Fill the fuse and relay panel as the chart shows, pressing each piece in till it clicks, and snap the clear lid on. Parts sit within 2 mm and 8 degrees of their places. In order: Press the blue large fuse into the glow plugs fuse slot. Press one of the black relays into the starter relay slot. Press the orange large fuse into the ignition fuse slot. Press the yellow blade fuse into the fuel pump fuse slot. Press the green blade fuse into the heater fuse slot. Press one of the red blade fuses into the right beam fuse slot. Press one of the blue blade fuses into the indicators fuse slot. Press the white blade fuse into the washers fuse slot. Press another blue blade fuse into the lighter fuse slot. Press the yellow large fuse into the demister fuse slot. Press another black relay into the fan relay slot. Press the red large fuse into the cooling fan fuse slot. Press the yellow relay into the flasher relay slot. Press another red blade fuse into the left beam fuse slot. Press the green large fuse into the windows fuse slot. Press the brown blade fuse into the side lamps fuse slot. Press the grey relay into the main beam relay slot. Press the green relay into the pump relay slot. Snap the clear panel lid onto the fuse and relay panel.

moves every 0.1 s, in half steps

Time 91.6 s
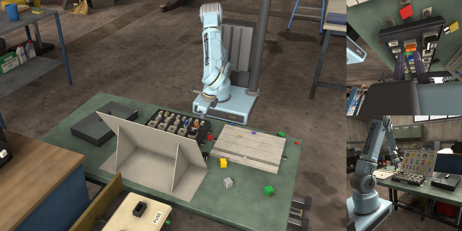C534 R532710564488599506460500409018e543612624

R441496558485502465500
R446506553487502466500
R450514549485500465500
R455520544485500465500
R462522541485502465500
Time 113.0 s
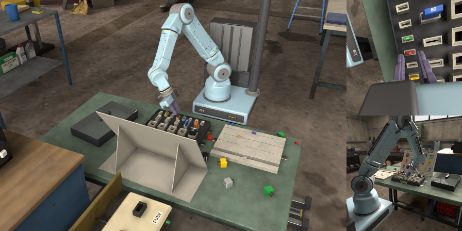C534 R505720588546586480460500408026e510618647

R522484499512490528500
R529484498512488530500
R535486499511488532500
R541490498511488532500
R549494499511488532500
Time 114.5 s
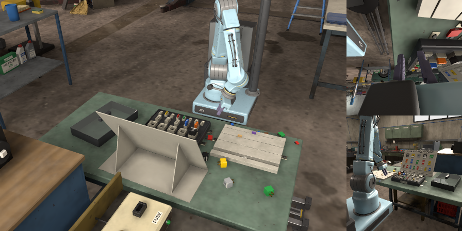C534 R556720586459591504491500400026e561607631

R567518498503488535500
R559520497501488533500
R553520500501488533500
R543520498501490535500
R537522497499490534500
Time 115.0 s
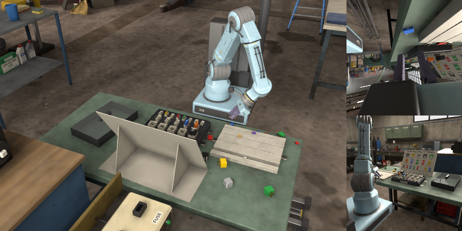C534 R571726586433574499501500400026e577615616

R531524498499488534500
R524522500499488532500
R516516498498490524500
R508510501498494514500
R504504501499498506500
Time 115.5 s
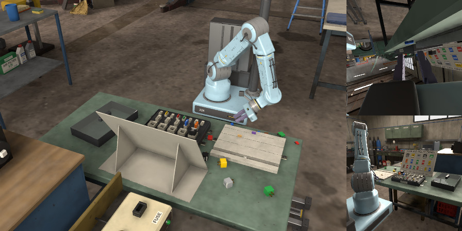C534 R576730586419558492509500400026e591625607

hold
hold
hold
R490512497500502500500
R482524495500504500500
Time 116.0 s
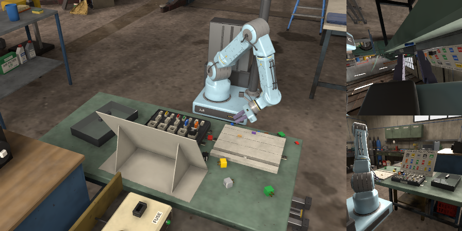C534 R574732585418557493508500400026e592626606

R484524496
R490516499
R494510499
R498506500
hold
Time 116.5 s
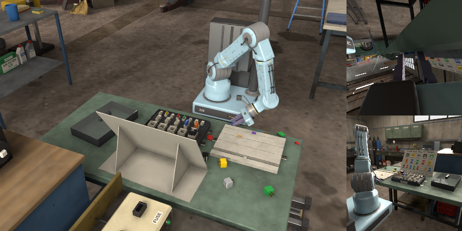C534 R572735585418557494508500400026e592629602

hold
R500500500500500500474
hold
hold
hold
hold
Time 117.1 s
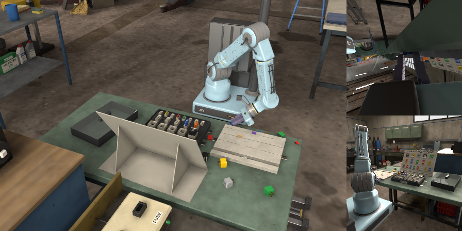C534 R572735585418557494508500400018e592629602

hold
hold
hold
R500488500
R500478500500502498500
R494476501502504488500
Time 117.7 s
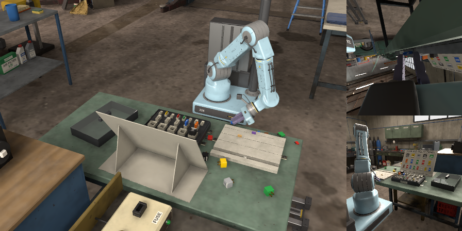C534 R572733585419558494507500400018e591627604

R488478498501508478500
R482476499500510470500
R480476499501512468500
R474476498501512466500
R470476498501512466500
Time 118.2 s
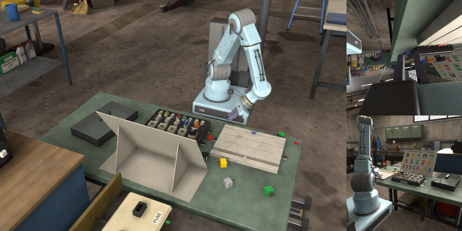C534 R568726584436577501498501400018e575616614

R464476499499512465500
R456478497497512465500
R450478495497510465500
R446478494497510465500
R442480495495512465500
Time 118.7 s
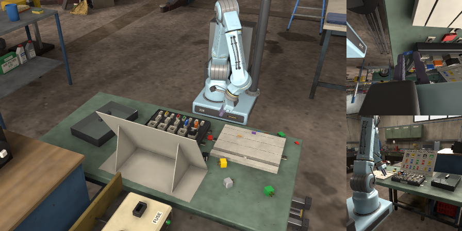C534 R555720583464593505489501401018e560608629

R438482497495512465500
R438486497495512467500
R438490495493512467500
R438492495493510467500
R440494495493510467500
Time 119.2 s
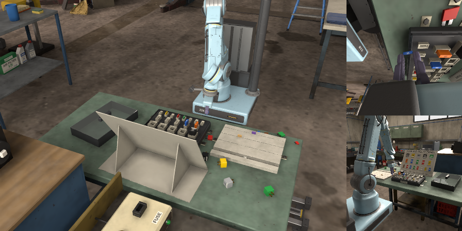C534 R538717582496600501478500402018e547607637

R446500496493512467500
R450504497493512467500
R454506497491510466500
R460508496489510466500
R468510497489512468500
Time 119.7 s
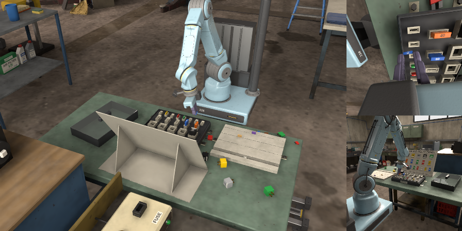C534 R525717581526596492468501405018e530611640

R472512498489512468500
R478514499489510468500
R480514499488510470500
R488508498489508476500
R494504499494506487500
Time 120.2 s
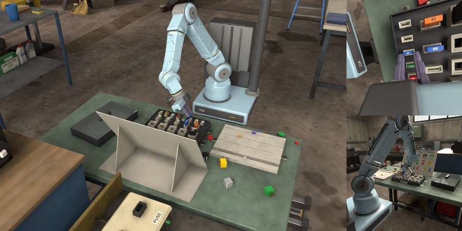C534 R519720581550584479460501408018e512618643

R498502500497502493500
hold
R500500500500500500500
hold
R500502500
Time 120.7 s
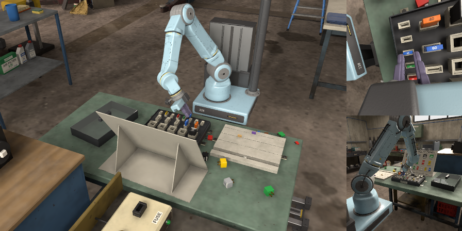C534 R519721581552582477459501409018e511619644

R500510502500502502500
R500516502499502504500
R500516502
R500512500
R500510500
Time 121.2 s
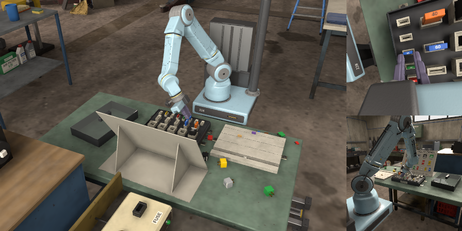C534 R519724581550583477458500409018e510620643

R500510500
R500514500
R500518498
R502520498
R502516498
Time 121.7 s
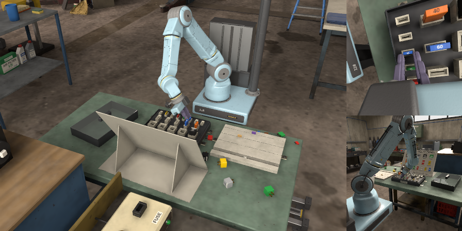C534 R519726581551583476458499409018e508621643

R502512500
R502506500
hold
hold
R502506500502500500510
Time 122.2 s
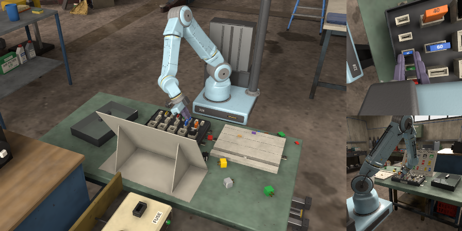C534 R519726581550583476458499409018e508621643

R502506500502500500508
hold
R500502498
hold
R502498500
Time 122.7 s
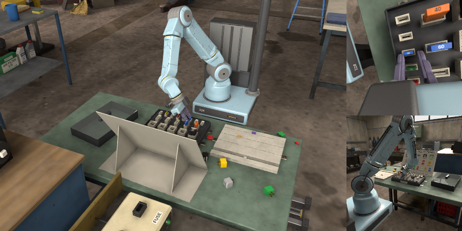C534 R519726581550583477458500409026e508621643

R502492500
R502478502
R500468500500502500497
R505460493501512504500
R513458484505522509500
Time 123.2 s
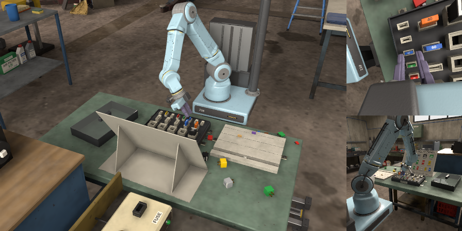C534 R520719580547585475453500412023e514617645

R521462479506528511500
R524470473506534511500
R529478466508536511500
R536482459509536509500
R544488452509534509500
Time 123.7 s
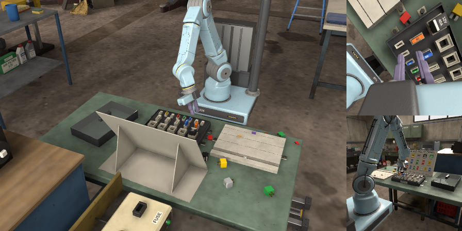C534 R528712571530590469427500431023e531609643

R548494447511534510500
R553500441511532510500
R551502441509530507500
R553506441509528505500
R556508438509528505500
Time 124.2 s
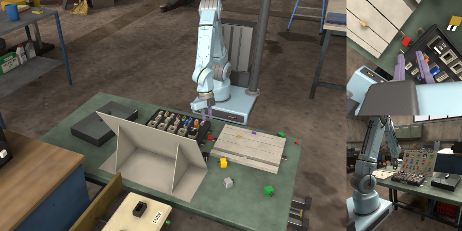C534 R542712555515595471411500454023e543609632

R558512436509528505500e533518444
R558514434509530505500e535522441
R561518430509532505500e548528432
R567520427512532504500
R563520431512532504500
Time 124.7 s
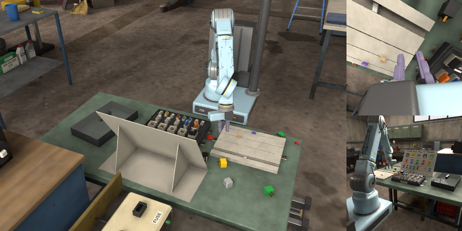C534 R559716537504597478402500481023e555616614

R561524432512534502500
R558526436514536502500
R551526443514536502500
R546528450512536500500
R538530459512536498500
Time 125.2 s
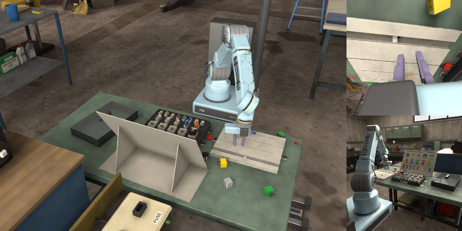C534 R573723521498599490401500514023e569629597

R529530466512534498500
R524532471512534498500
R519528479510532498500
R512520486507522497500
R507510493504512499500
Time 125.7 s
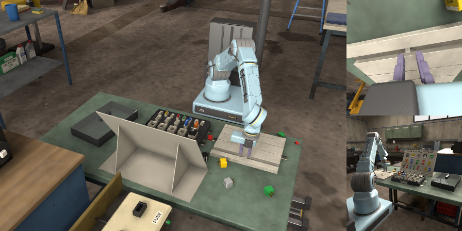C534 R578730515499600500408499539023e575640587

hold
hold
hold
R498504500
R496510501
R498516502
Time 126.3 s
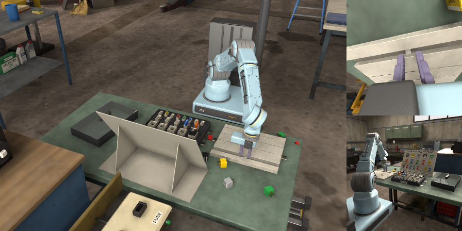C534 R578731515499600501408499540023e575642587

R500520500
R500518500
R500514500
R500508500
R500504500
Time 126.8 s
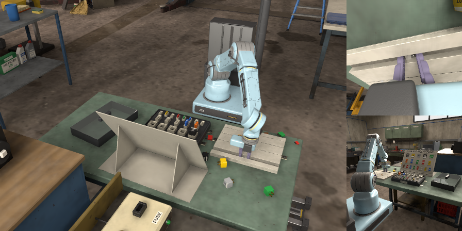C534 R578735515499600501408499540023e575643585

hold
R500500500500500500477
hold
hold
hold
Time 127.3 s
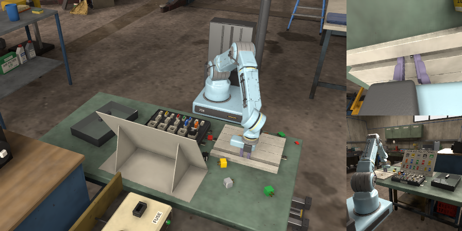C534 R578735515499600501408499540018e575643585

hold
hold
R500484500
R502468502
R508468517
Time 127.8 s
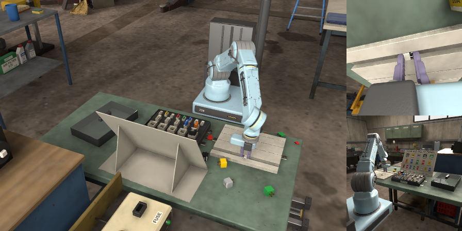C534 R578732515499600500408499540018e575642586

R515478537
R518488541
R517496537
R511508522
R503516509
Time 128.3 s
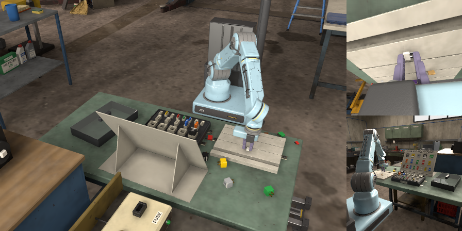C534 R582730524499600500409499540018e577635592

R500516500
R500512500500502502510
R500506500500502502505
hold
hold
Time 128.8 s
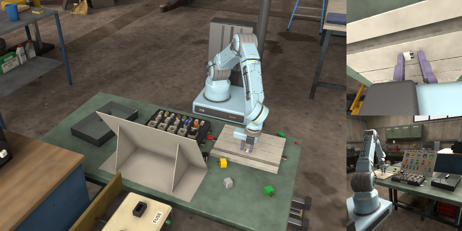C534 R582732524498600501409498541023e578636591

hold
hold
R500496500
R502492498
R502482498
R502476500502498498500
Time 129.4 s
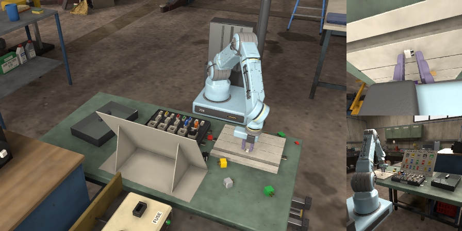C534 R582730524499600501409498541023e578635592

R500482500507488497500
R500494500511480496500
R500498500515474494500
R502498500519470495500
R502498500521468495500
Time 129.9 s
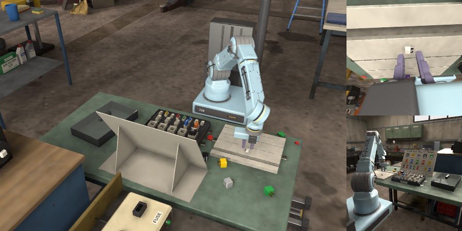C534 R582728524501599514402498519023e575638589

R502498500521468495500
R502498502519468497500
R502500502518468499500
R502498502520470501500
R504498503520468501500
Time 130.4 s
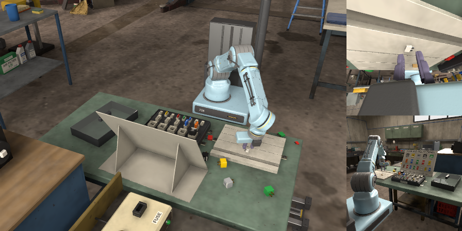C534 R583727525496595532401499490023e574646583

R504498503520468503500
R504498503519470505503
R504500503519470505500
R504500503519468505500
R504498503517468507500
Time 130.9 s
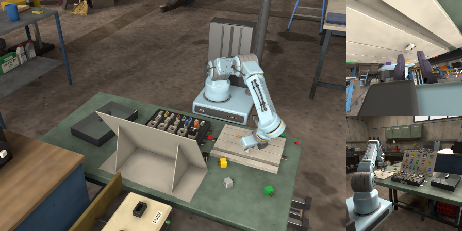C534 R584726525480587545408500460026e579655579

R504498503517468509500
R504498503517468509500
R504500503517468511500
R504498503516470513500
R502498502516470513500
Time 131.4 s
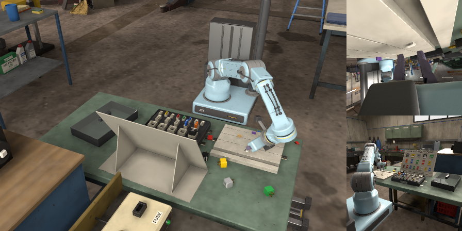C534 R585726526459577548424500435026e587662577

R502500502514468512500
R502498502514468514500
R502498502514468514500
R502500500512468516500
R502498500510468516500
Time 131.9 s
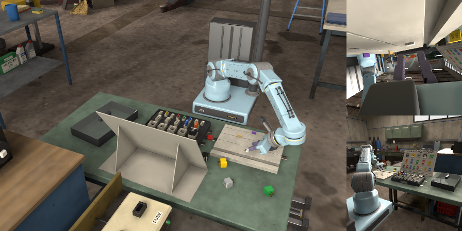C534 R585726526435564541446500416026e596665578

R502498500510470516500
R500498500506478513500
R500500502503488509500
R498500500502494502500
hold
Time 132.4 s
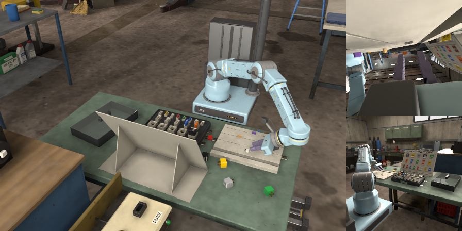C534 R585725526425557534459500409026e601664581

hold
hold
R491512503
R481522505
R481524505
R487518504
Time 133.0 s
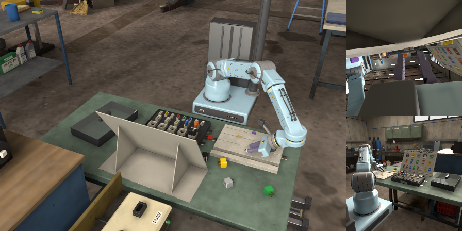C534 R582729527425557534459501409026e599664580

R495512503
hold
hold
R500500498500500500474
hold
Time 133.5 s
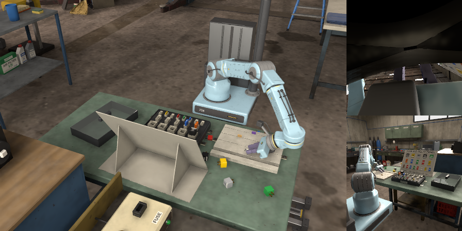C534 R582731528425557534459500409025e599664580

R500500500
hold
hold
hold
hold
hold
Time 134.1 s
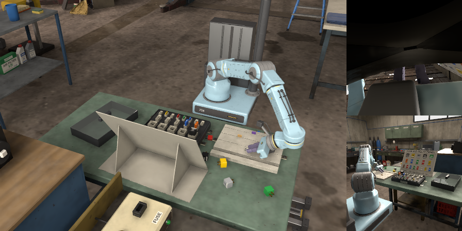C534 R582731528425557534459500409018e599664580

R500488500
R498476502
R489472506496500489500
R480472513489500478500
R468468522486500470500
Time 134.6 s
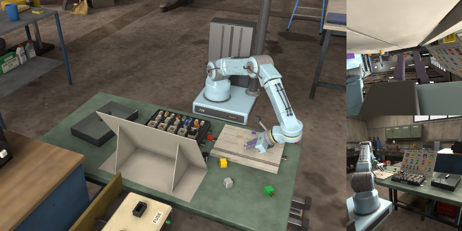C534 R579725529430564531459500409018e594655582

R463466529487500468500
R454464536485502465500
R447466541485502465500
R438468547485500467500
R434472551486500470500
